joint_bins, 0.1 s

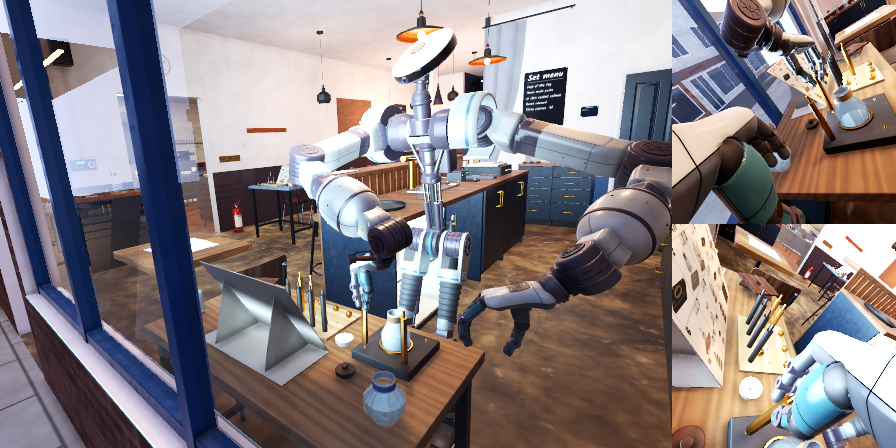R joints 91 1 -110 75 97 -107 -163, 567 90 896, -2 -4 -100, -50 -86 5, 5, tips 22 44 154, 34 69 155, 9 71 155. L joints 31 74 -43 93 128 -44 -78, 569 432 892, 13 -23 -96, -47 84 -26, 68, tips 21 -14 153, 34 -102 155, 9 -102 154. Torso joints 554. Base. Camera 1310 658 1338, -73 -65 -22, -65 76 -6

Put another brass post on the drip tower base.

127 128 128 127 127 128 128 0 128 128 128 128 128 128 128 128 128 128 128 128 128 128 128 128 146 128 128 128 128 128 128 128 128 128 128 128 128 128
